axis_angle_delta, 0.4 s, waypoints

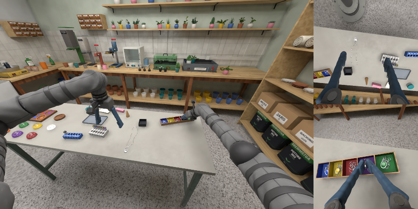R 822 -77 24, 49 38 -78, 43 -89 -16, 3. L 475 360 210, 0 0 -100, 0 100 0, 124. Camera 107 17 625, 81 16 -56, 19 -98 0

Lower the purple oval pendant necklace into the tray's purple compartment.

right position: 0.0 0.1 0.0; rotation: -0.87 0.47 -0.16 0.8; gripper: 1.4
left position: 0.0 -0.1 0.0
